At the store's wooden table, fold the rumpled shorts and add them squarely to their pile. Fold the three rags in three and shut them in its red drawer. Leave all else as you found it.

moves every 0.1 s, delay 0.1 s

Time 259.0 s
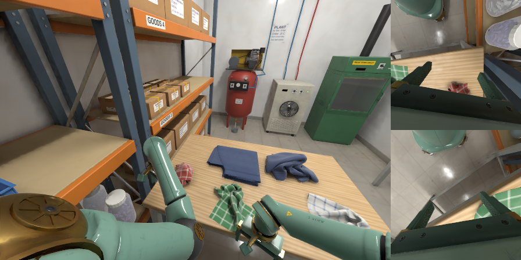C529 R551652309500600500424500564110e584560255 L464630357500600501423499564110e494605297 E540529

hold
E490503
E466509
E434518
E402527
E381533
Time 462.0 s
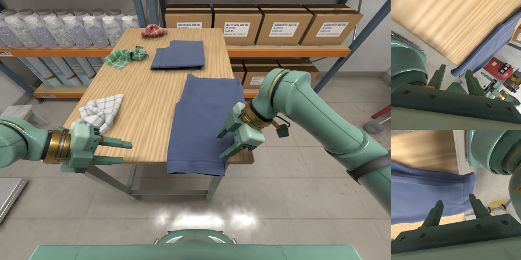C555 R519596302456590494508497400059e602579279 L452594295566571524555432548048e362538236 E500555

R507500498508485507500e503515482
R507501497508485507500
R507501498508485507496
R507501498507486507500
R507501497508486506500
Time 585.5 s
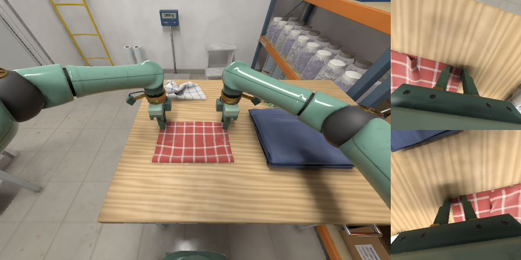C550 R530612351500600500501500400029e582557300 L467611351500600499500501600029e417539302 E500550

hold
R500500500500500500497 L499503501500500501497
hold
L500502500501500500500
R500501500500500500495 L500502500501500500495
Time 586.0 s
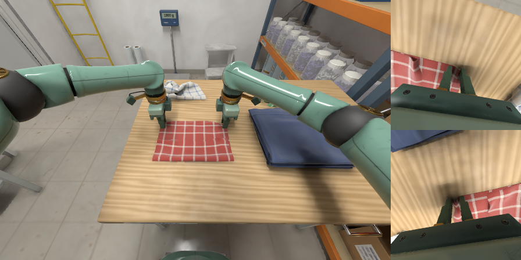C550 R530612351500600500501500400019e581557300 L467611351500600499500501600020e417538302 E500550

hold
L499503500500500500497
hold
R500500500500500500495 L499503500500500500497
hold
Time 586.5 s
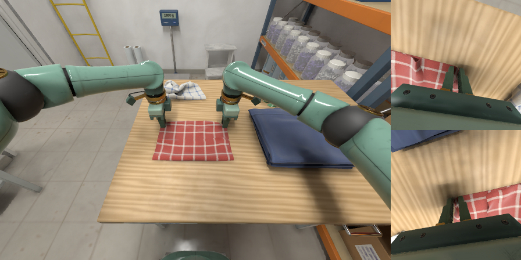C550 R530612351500600500501500400008e582557300 L467611351500600499500501600008e417539302 E500550

R500501500500500500497 L499503500500500500497
hold
hold
hold
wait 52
R500494497501500500500 L499496497502500501500
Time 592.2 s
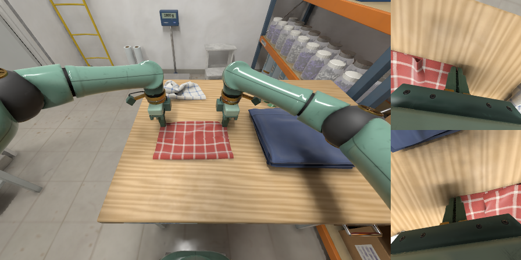C550 R530612351500600500501500400003e582557300 L467611351501600499499501600003e417539302 E500550

R500487494503500500500 L499489494503500501500e493487498
R500483493504500500500 L499483493504500500500
R500483491504500499500 L500483491504500500500
R499484487505500499500 L500484487505500500500
R500484483507500500500 L499484483507500500500
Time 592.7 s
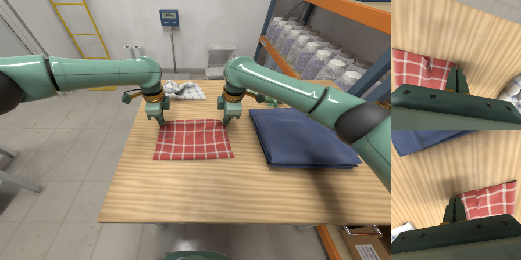C550 R530604346500600508501508400003e588553298 L467604346500600507499493600003e411531299 E500550

R500484480507500501500 L499484480508500500500
R499486479507500500500 L499485479507500500500
R499490479507500500500 L500490479507500500500
R500494478507500500500e513501493 L500494478507500500500
R500496477506500500500 L500495477506500501500
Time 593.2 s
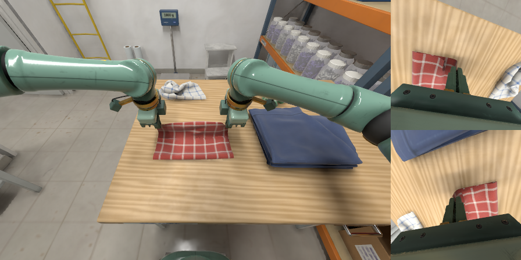C550 R530597336500598521500521402003e595550296 L467598336500598521499479598003e404526295 E500550

R500497477506500500500 L499497478506500501500
R500501478506500500500 L499502479506500500500
R499506479506500500500 L500506480507500500500
R499509481506500500500 L500509481507500500500
R499510481506500500500 L499509481506500500500
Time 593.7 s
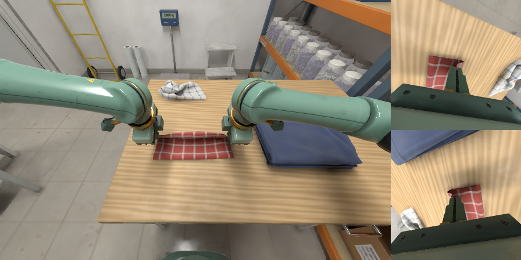C550 R530598325500594533500533406003e601551292 L467599325500594533499467594003e399524293 E500550

R500511483505500500500 L499511483505500501500
R500513486504500500500 L500514485504500501500
R500515487503500499500 L500516486503500500500
R500514488503500499500 L500514488503500500500
R500508492502500500500 L500508492
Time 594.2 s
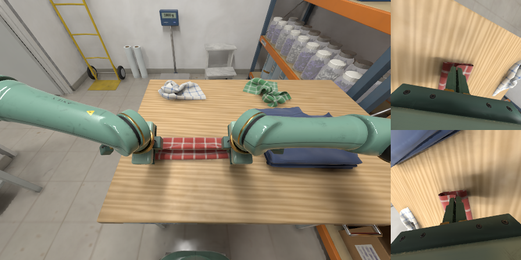C550 R530606316500591542501542409003e602557290 L466607316500591542499458591003e399529293 E500550

R501502497
hold
hold
hold
R501500503507500500500 L499500504508500500500
R501500507515500500500 L498501508515500500500
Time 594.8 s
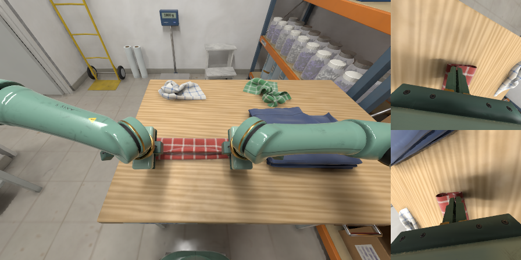C550 R530607315500590543500543410003e602559289 L466607315500590544499456590003e400531294 E500550

R501500508517500500500 L498500508517500501500
R501499507516500500500 L498499507516500501500
R501499504510500500500 L499499504510500500500
R501500501504500500500
hold
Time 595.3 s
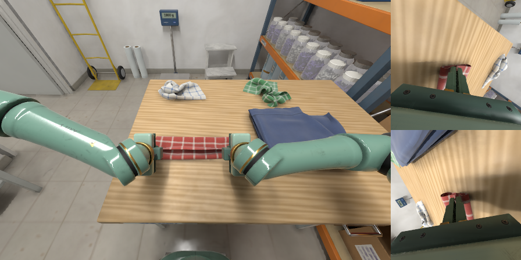C550 R530607319500577564500564423003e603564287 L466607319500577564499436577003e401535295 E500550

L500500499
hold
R500499500500500500508 L500500499500500500508
R500498499 L500499499
R500497498500500500511 L500497498500500500517
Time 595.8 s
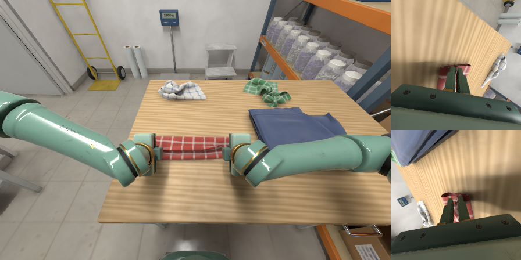C550 R530607319499577564500564423011e603563287 L466607319500577564499436577011e401535295 E500550

R500497498 L500497498
R500497497500500500504 L500497497500500500504
R500496492498500500500 L500496492498500500500
R500495486496500500504 L500495486497500500504
R500495484496500500500 L500494484496500500500e502490501
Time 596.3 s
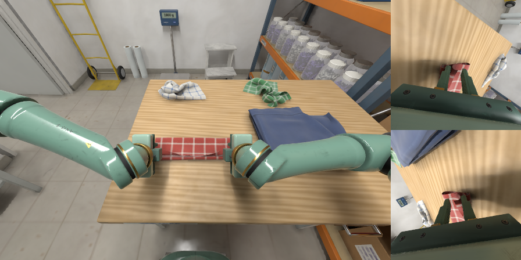C550 R531605315499579562500562421030e603562287 L466605315500578562499438578030e401534295 E500550

R501492484495500500507 L499492485494500500507
R505480486489500500500 L495480486489500500500
R509466488484500499507 L491465488485500500507
R511459488482500499500 L489458488482500500500
R510460489483500500500 L490460489482500500500
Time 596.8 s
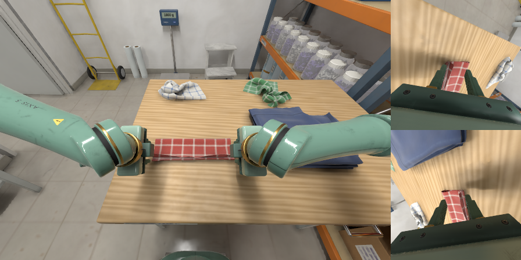C550 R533594308500589546501546411044e605553289 L463594308500589546500454589044e396523290 E500550

R507475493489501500500 L495475493489500500500
hold
L500499500499500500500
R500499500
hold
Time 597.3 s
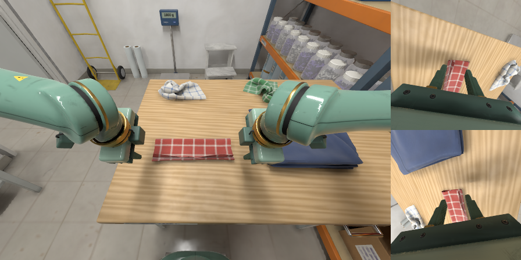C550 R536585306500594534500534406044e608541289 L461586306500594534500466594044e391514284 E500550

R499500501499500500489 L500501500500500500489
R497507507497500500500 L503507506497500500500
R494513513494500500489 L506513513494500500490
R493515515493500500500 L507515516493500500500
R493515515494500500489 L507515516494500499489
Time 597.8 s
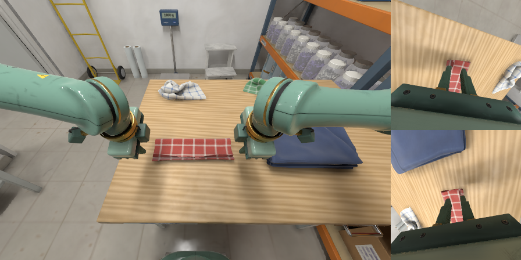C550 R533590311500596527500527404022e605545291 L463590311499596527500473596023e394517287 E500550

R492514515494500500500 L507514515494500499500
R492514516494500501489e489516504 L507514515493500500489
R493515516494500501500 L508515515493500500500
R494517514493500500500 L507516515494500500500
R494524509492500500500 L504524510492500500500
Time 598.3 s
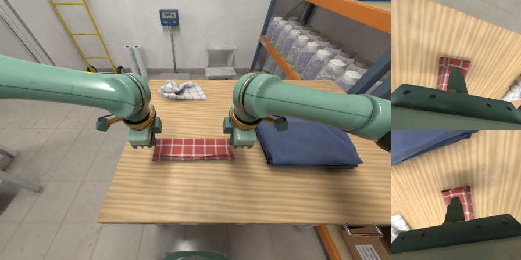C550 R530598319500599516500516401000e600551293 L466598318500599515500485599000e399522292 E500550

R496529503491500500500 L502530503490500499500
R499521495493500500500 L502521495493500499500
R500508489495500500500 L501508488496500500500
R500501486497500501500 L500501485497500500500
R500501485497500501500 L500501486497500500500
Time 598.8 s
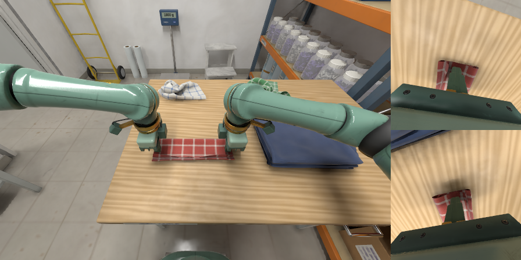C550 R528608317500600502500502400000e597557293 L468608317500600502500498600000e402530295 E500550

R500502485 L500502486
R501502487 L500502486
R500504490 L500504490
R500506494 L500505495
R500504498 L500504498
